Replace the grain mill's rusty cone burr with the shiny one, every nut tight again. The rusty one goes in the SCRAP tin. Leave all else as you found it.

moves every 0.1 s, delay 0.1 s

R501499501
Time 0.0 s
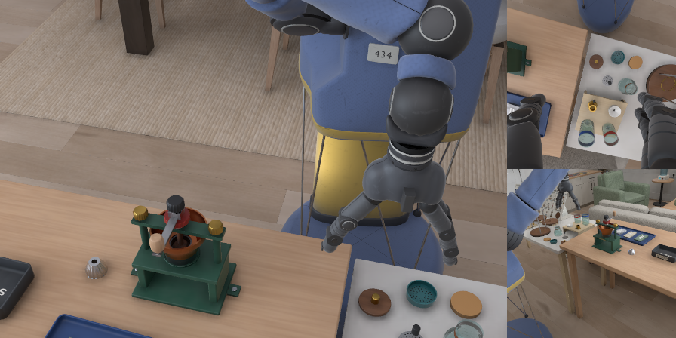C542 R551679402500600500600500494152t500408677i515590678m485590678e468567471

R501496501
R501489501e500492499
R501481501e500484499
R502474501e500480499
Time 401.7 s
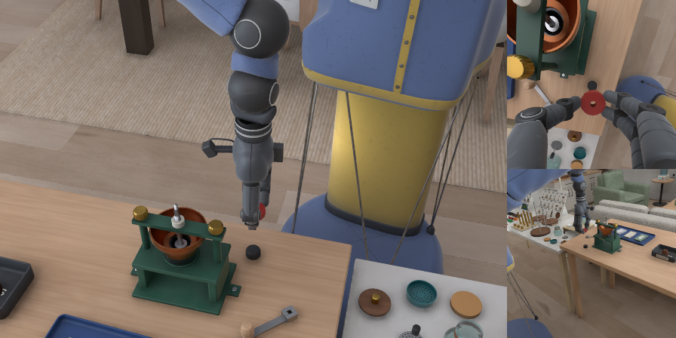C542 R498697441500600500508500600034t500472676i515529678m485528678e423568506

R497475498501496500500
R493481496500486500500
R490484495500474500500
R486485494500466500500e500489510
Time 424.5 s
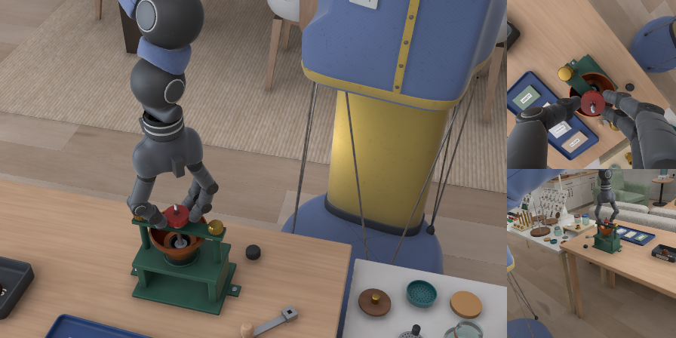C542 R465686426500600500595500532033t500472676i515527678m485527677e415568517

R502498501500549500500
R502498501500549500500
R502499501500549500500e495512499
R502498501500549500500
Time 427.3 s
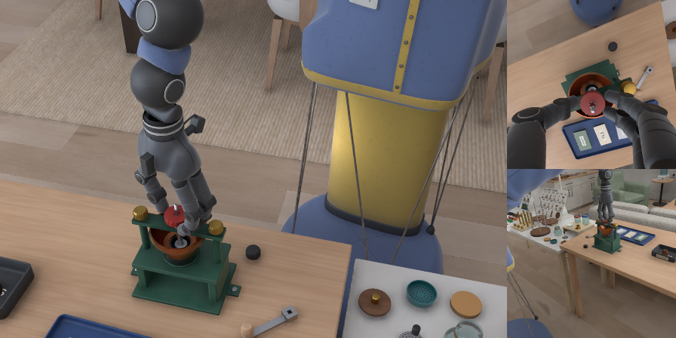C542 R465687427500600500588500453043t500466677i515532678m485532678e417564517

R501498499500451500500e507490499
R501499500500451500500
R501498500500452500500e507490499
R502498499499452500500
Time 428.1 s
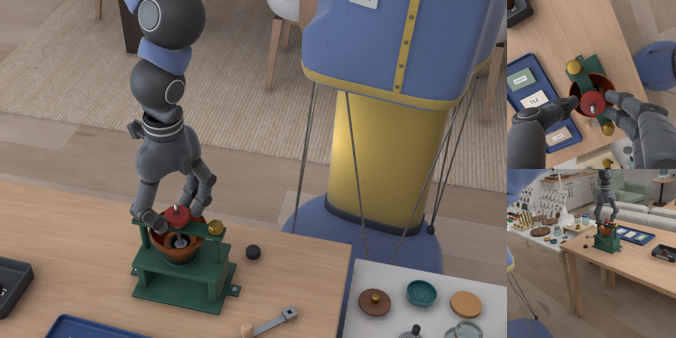C542 R466686426500600500555500583044t500466677i515532678m485532678e425553517

R502498500500451500500
R502498501500451500500e511488499
R503499501499451500500
R502498501499452500500
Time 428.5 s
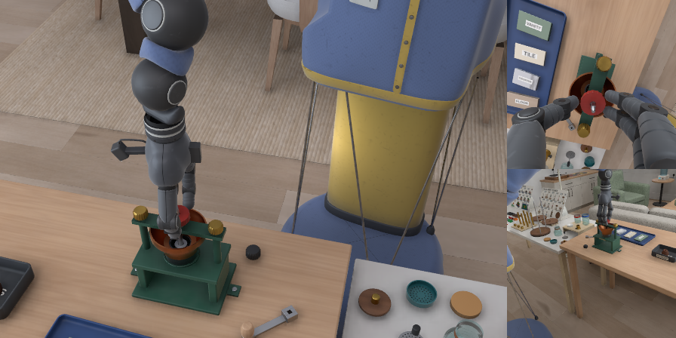C542 R466687426500600501494499600044t500466677i515532678m485532678e429549516

R502498502500452500500e511489498
R502498501500451500500
R502498501500452500500e513488497
R502499502500452500500
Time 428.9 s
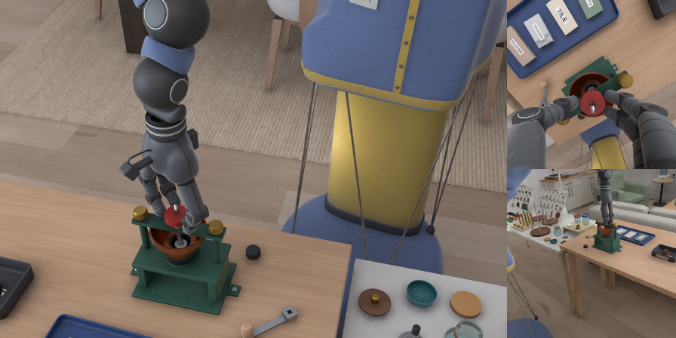C542 R466686426500600500423500564044t500466677i515532678m485533678e436542516

R502498502500451500500e513489497
R501499502500451500500t500501500i500499500
R501499501500458499500t500505500i500495500m500495500e502500498
R501498501500466499500e487512501
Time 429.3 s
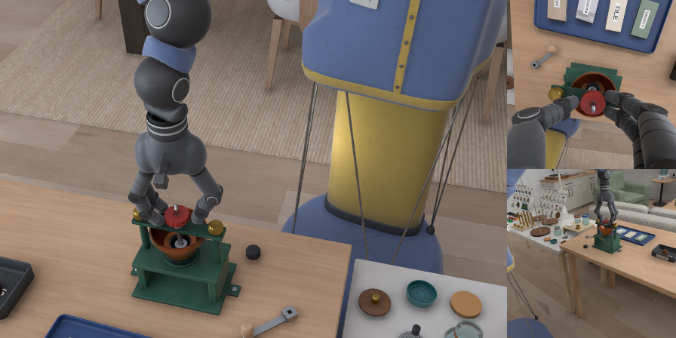C542 R467686426499600500400499497043t500467677i515532678m485532678e440537516

R500499501500478500500t500505500i500494500e482517501
Rt500501500i500499500m500501500e486514500
R502499500500505500500t500506498i500495498m500497499e484517500
R503498500500518500500t500512496i500492497m500493498e484518500
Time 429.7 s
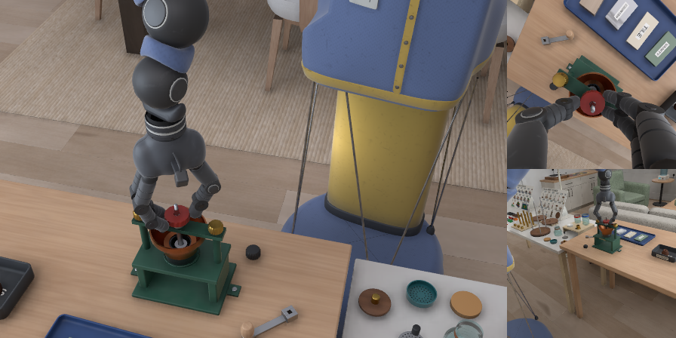C542 R466686426500600500404500471036t500470677i515529679m485529678e435542516

R502499500500531500500t500515495i500488496m500489497
R502498500500541501500i500489497
R501498500500547501500i500488497m500489497
R501498500500549500500e490514498
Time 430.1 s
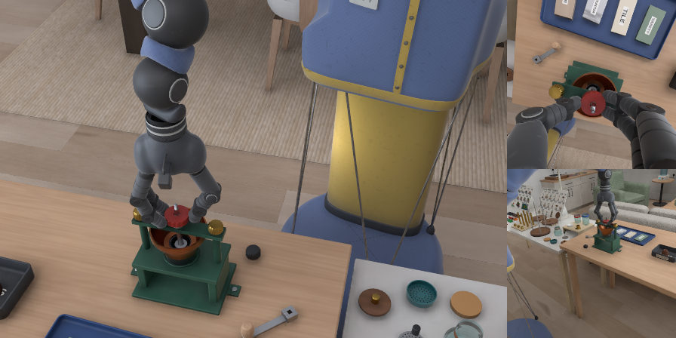C542 R467686426500600500402500521033t500472676i515528678m485528677e428550517

R501498500500549500500
R501498500500549500500t500514496i500489497
R501498500500548500500
R501498500500549501500e492513498
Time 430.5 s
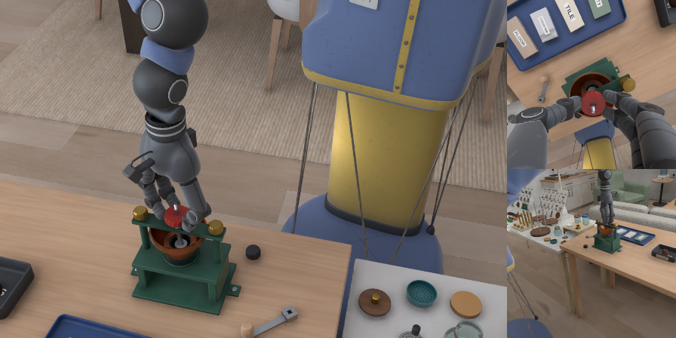C542 R466686426500600500442500581033t500472676i515528678m485528677e423556517

R501498500500549501500
R501498500500549500500e492513499
R501498500500549500500
R500498501501549500500
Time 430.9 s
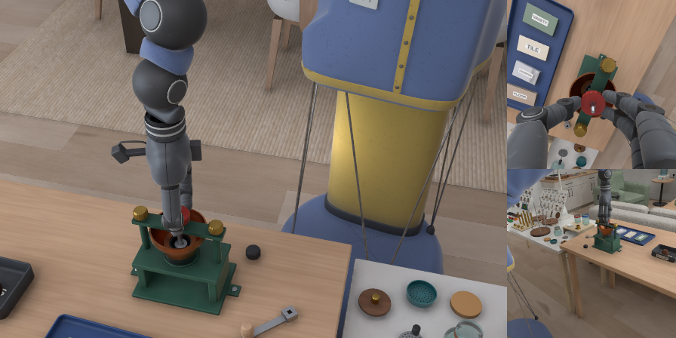C542 R466686426500600500503500600033t500472676i515528678m485528677e421559517

R501498501501549500500e493512499
R501498501500549500500
R501498501500548501500
R501498501500549500500e493513499
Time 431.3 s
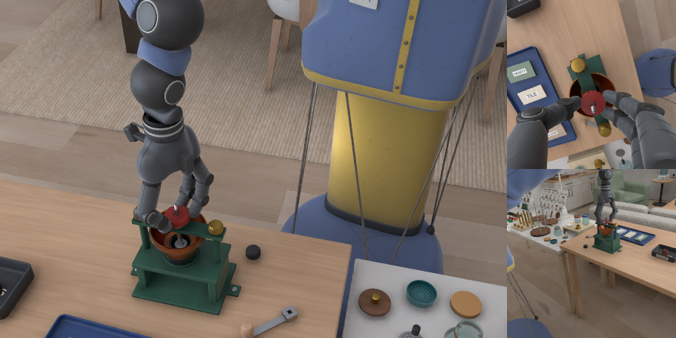C542 R465687426500600500569500572033t500472676i515528678m485528677e417564517

R501499501500549500500
R502498502500549500500e494512499
R502498501500549500500
R502499501500549500500e495512499
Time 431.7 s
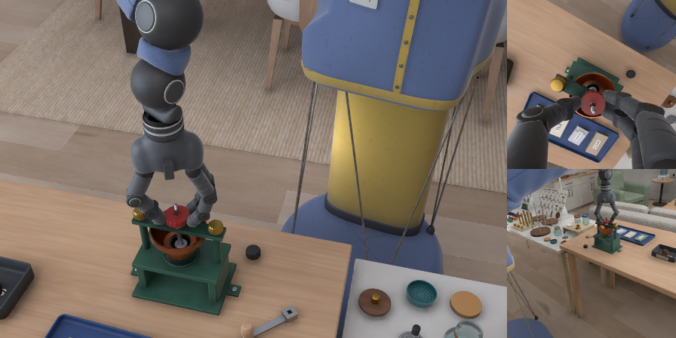C542 R465687426500600500600500498033t500472676i515528678m485528677e414570517

R502498501500548500500
R502498501500549500500e495511499
R502498501500549500500
R503498501500549500500e495511499
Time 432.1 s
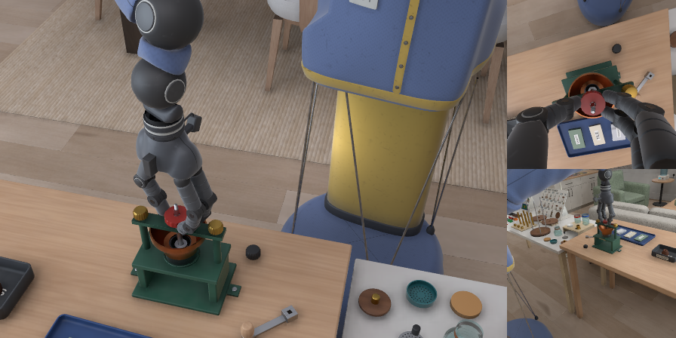C542 R465687427499600500579500439033t500472676i515528678m485528677e413573517

R503498501500549500500
R503498501500548500500e496511499
R503498500500546500500e498505500
R503498500500538500500e503492501
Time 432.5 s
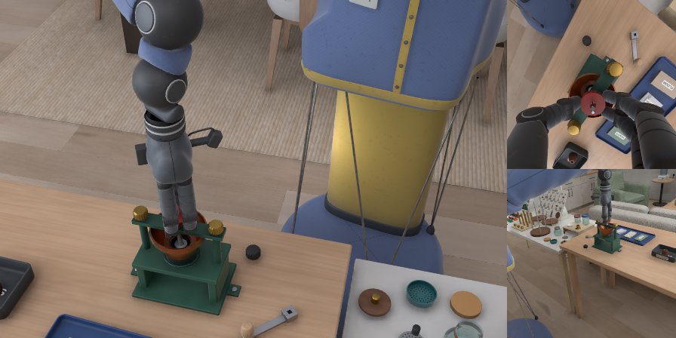C542 R466687427500600500509500400033t500472676i515528678m485528677e411577517

R502498500500527500500e507484501
R502498500500514500500
hold
hold
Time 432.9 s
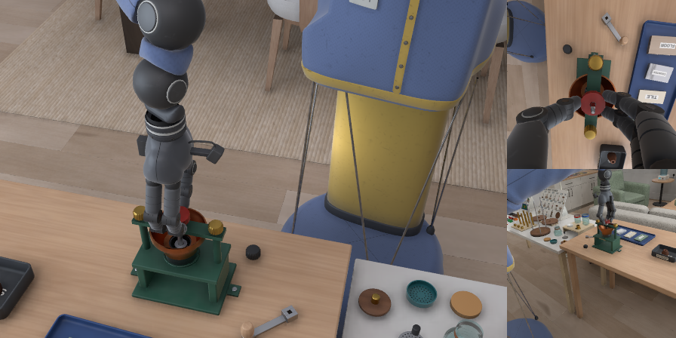C542 R466687427500600500475500403033t500472676i515528678m485528677e413573517

Rt500513496i500490497m500491498
Rt500506498i500496499m500496499
Rt500499500i500501500m500501500
R501498501500497500500t500498500i500502500m500502500
R501499501500487500500t500497500i500503500m500503500e500497501
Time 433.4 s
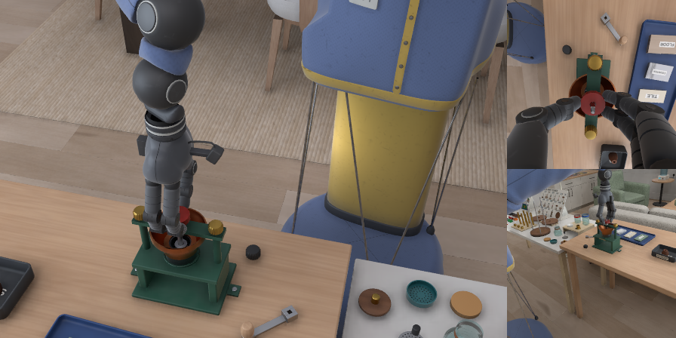C542 R466687427500600500475500403035t500471676i515528678m485528678e413573517

R501499501500476500500t500497500i500503500m500503500
R501498500500465500500
R500498500500456500500e503493502
R500499500499452500500t500499500i500501500
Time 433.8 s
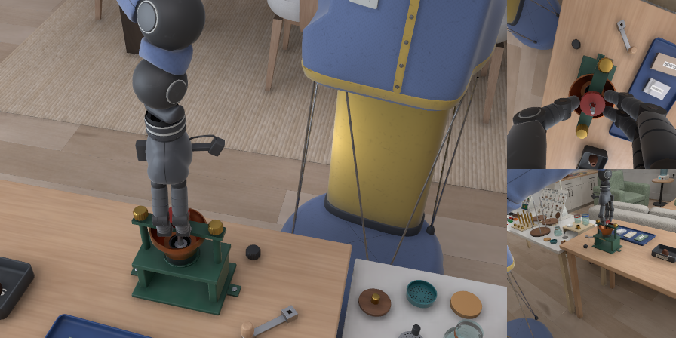C542 R466687427500600500509500400041t500468677i515531678m485531678e414571517

R501499500500451500500t500499500e504491501
R500498500500452500500
R501498500500452500500e506489500
R501499500500452500500
